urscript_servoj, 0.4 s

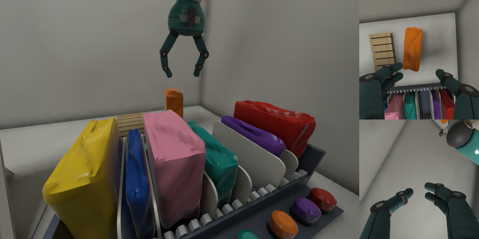R joints 167 -2 105 79 107 100 5, 541 -132 644, 73 46 -50, -66 65 -37, 23, tips 0 -21 145, 12 19 146, -12 20 147. L joints 122 24 -88 63 -82 83 -19, 575 -51 190, 21 5 -98, 12 -99 -2, 67, tips 0 43 146, 12 -41 146, -12 -41 146. Torso joints 448. Base. Head -5 24. Camera 197 -8 204, 91 -8 -41, -9 -100 0
servoj([2.9071, -0.0417, 1.8321, 1.3745, 1.8627, 1.7477, 0.0950]) # right
rq_move(209) # right
set_thumb([0.000, -0.021, 0.145]) # right
set_index([0.012, 0.019, 0.146]) # right
set_middle([-0.012, 0.020, 0.147]) # right
servoj([2.1323, 0.4186, -1.5321, 1.1014, -1.4268, 1.4548, -0.3273]) # left
rq_move(120) # left
set_thumb([0.000, 0.043, 0.146]) # left
set_index([0.012, -0.041, 0.146]) # left
set_middle([-0.012, -0.041, 0.146]) # left
set_torso([0.448])
set_base([0.000, 0.000, 0.0000])
set_head([-0.0873, 0.4205])

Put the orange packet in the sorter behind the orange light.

set_middle([-0.012, 0.019, 0.147]) # right
servoj([2.0659, 0.4754, -1.5555, 1.0971, -1.4972, 1.3546, -0.4174]) # left
rq_move(119) # left
set_middle([-0.012, -0.042, 0.146]) # left
set_base([0.000, 0.000, -0.0002])
